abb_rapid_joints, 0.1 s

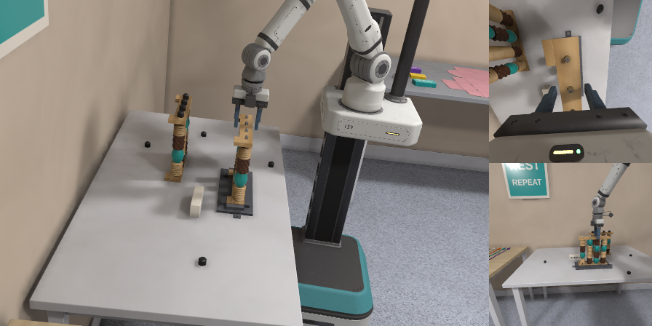R joints 51 32 110 -2 38 -55, 369 -394 240, -1 -1 -100, -9 100 -1, 55. Torso joints 602. Base. Camera 1951 -324 916, -89 -3 -46, -10 99 12
MoveAbsJ [51.5,31.8,110.2,-1.6,38.0,-55.2], vmax, fine, tool0;
g_MoveTo 54.5;
Set_torso [601.8];
Set_base [0.0,0.0,0.0];

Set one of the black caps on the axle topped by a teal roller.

MoveAbsJ [51.4,31.8,110.2,-1.7,38.1,-55.1], vmax, fine, tool0;
g_MoveTo 57.6;
